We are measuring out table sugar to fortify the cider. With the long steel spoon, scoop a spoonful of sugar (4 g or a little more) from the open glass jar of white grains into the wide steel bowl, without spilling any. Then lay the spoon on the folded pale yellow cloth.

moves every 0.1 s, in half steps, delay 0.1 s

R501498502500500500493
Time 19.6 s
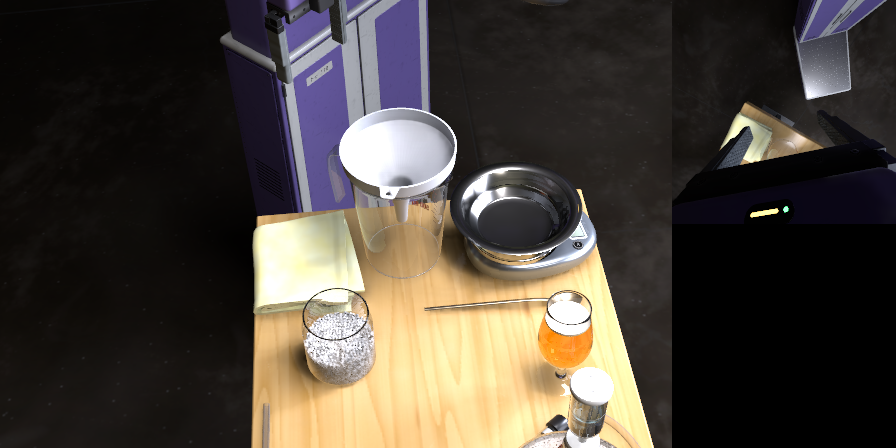C547 R467744566500600500568500574110e547690543

R506496495500498500500
R515496484499496498485
R532494467496494498500
R548490449496490498493
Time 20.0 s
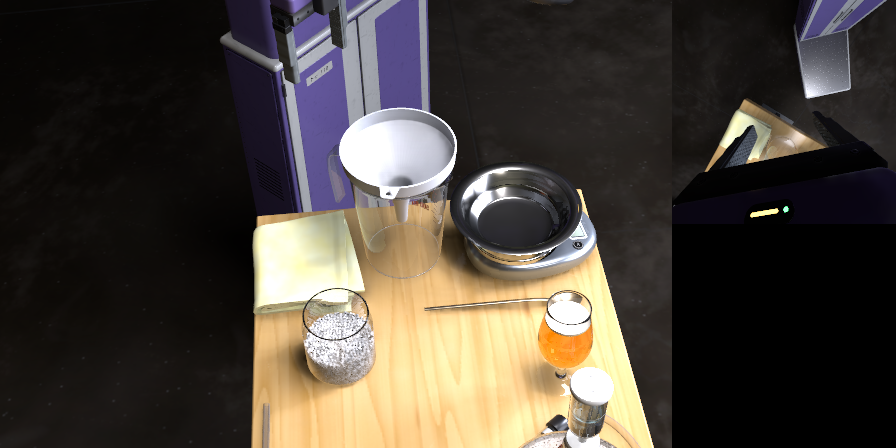C547 R470744562501600499566500575095e551690542

R562490431496486498500
R570492422495484497493
R572494418496482495500
R571496416497482497493
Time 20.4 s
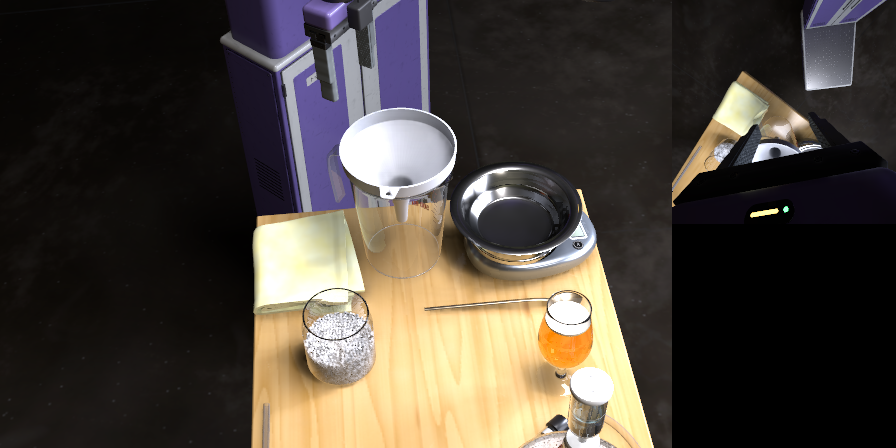C547 R485742545503600496556501583081e566689540

R571500416499482496500
R572500418500480494493
R572500418500480494500
R571502416499482496493
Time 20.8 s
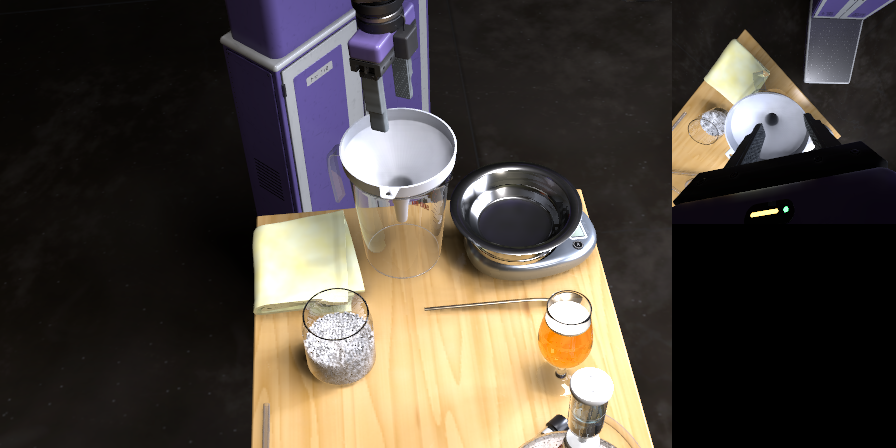C547 R500743527507600497544500590067e579690540

R571502416499482496500
R572502418499480496497
R566506420499480496500
R560512423500482494500
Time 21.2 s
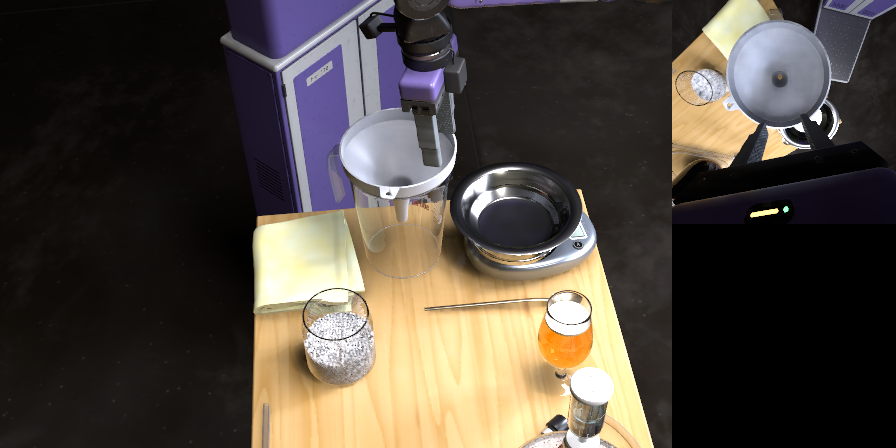C547 R515744508510600499530498595057e587692540

R547532431503482495500
R529554441505484496496
R514574449506484495500
R504588455508484494500
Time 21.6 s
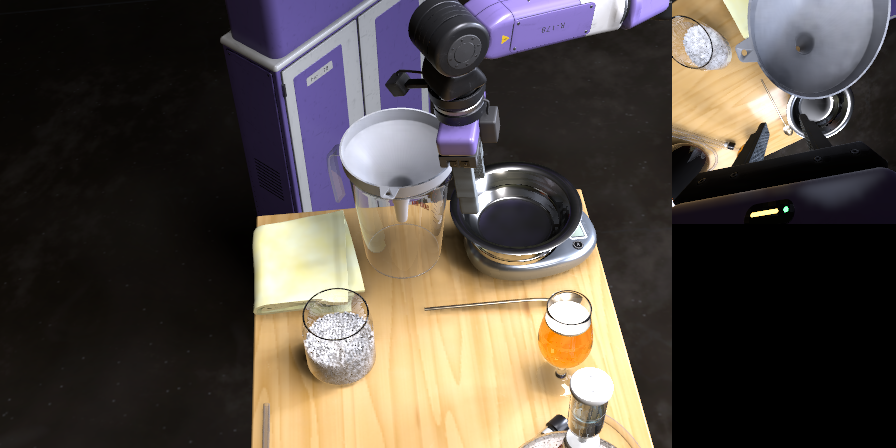C547 R523755494513599505517493598053e584699538

R496596459508486494500
R495598460507486496500
R495592460507486496500
R496584464506486495497
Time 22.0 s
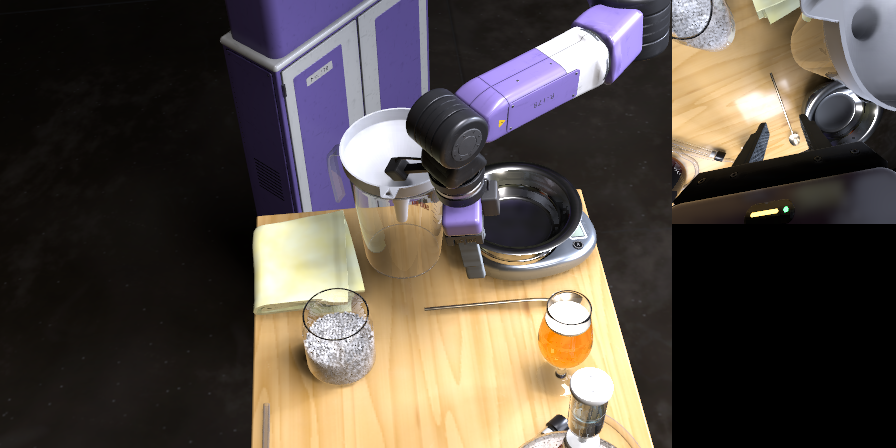C547 R523777484516598514505485599053e573712534

R495566473505490496500
R496544483502494499500
R496522493499496498500
R499506498499498498500
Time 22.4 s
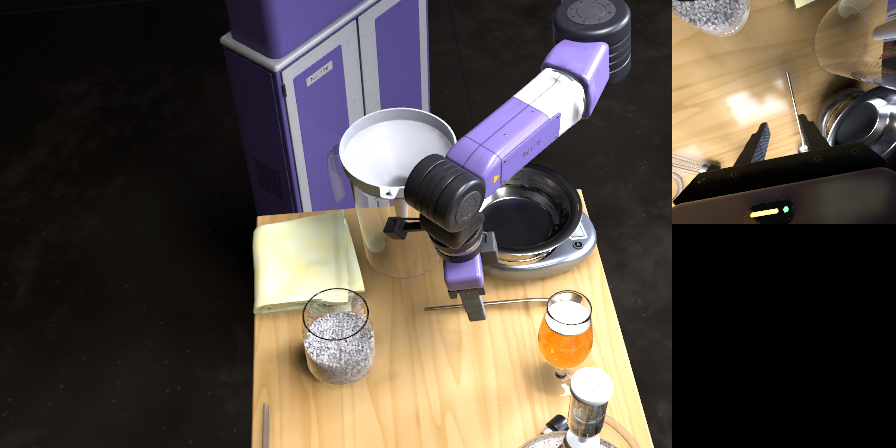C547 R522788480517597518499482598050e564719534

hold
hold
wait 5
R500496503
R501494504
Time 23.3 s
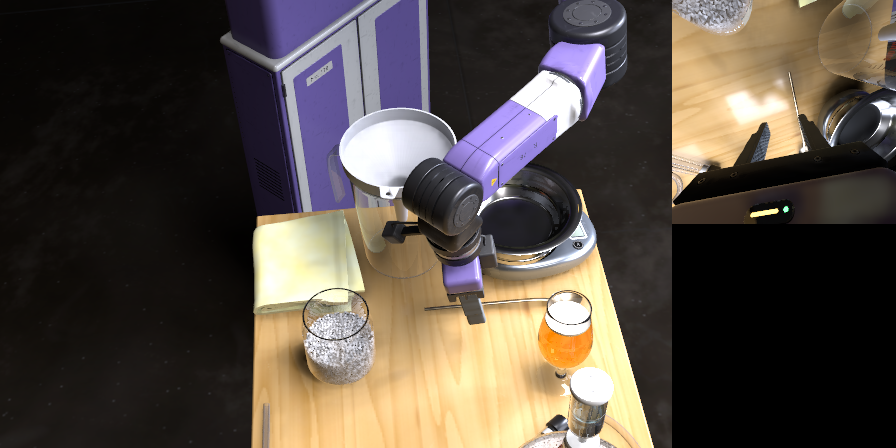C547 R522788480517597518499482598050e564719534

hold
hold
hold
R502506509500500500481
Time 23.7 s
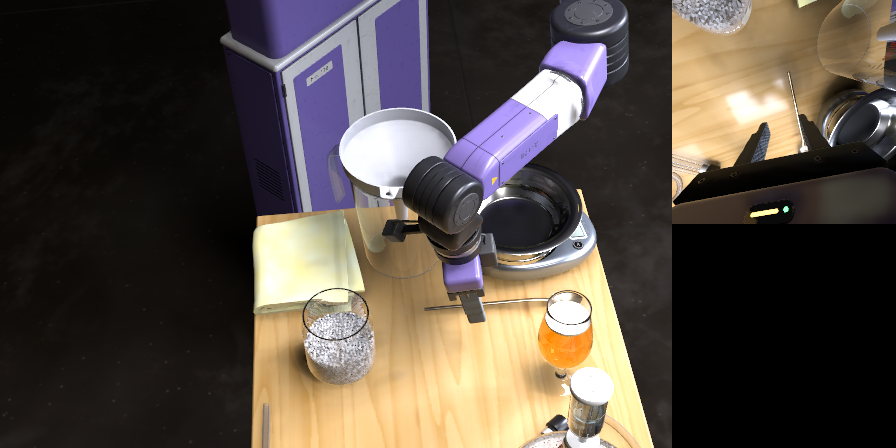C547 R522787480517597518499482598050e564718534

R504516517500500500468
R506530529
R507542539
R508542538
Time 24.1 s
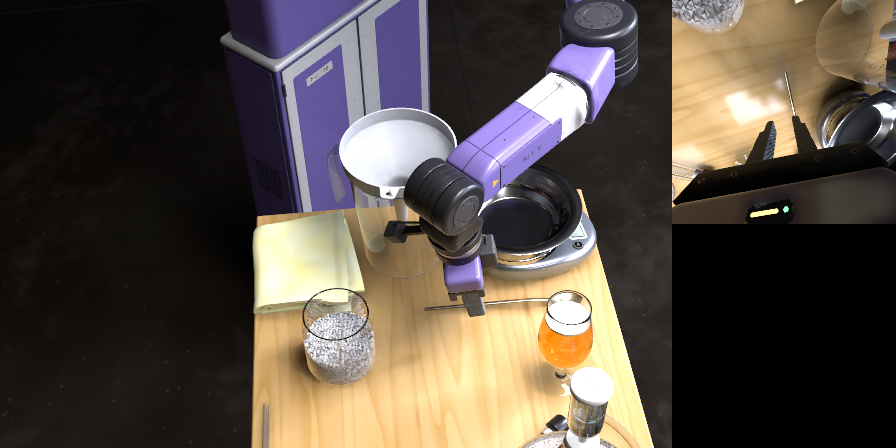C547 R523793484517597518499482598018e571721534

R506538529
R506530519
R503522513
R503514510
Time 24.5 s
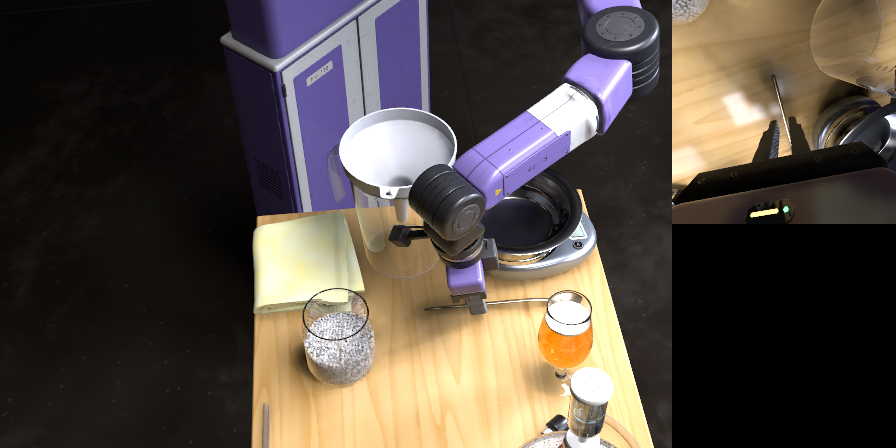C547 R524801489517597518499482598018e576725534

R502508506500502500500
hold
hold
R500500503500500500494
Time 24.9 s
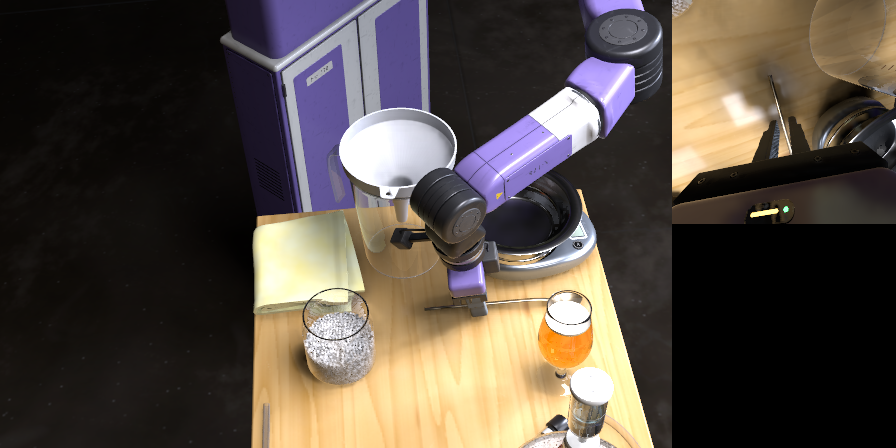C547 R524803490517597517500482598018e576725534

hold
hold
R501500502
R501500502500500500488
